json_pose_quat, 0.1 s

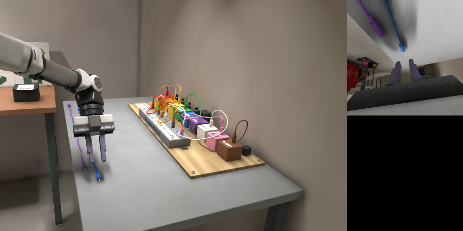R 664 -132 64, 24 -59 -77, 93 38 0, 21. Base. Camera 839 -816 443, 4 94 -33, 100 -2 6
{"arm": {"position": [0.664, -0.132, 0.064], "rotation": [0.283, 0.525, 0.780, -0.191], "gripper": 0.021}, "base": [0.000, 0.000, 0.000]}

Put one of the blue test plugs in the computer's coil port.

{"arm": {"position": [0.665, -0.132, 0.052], "rotation": [0.282, 0.527, 0.779, -0.191]}}
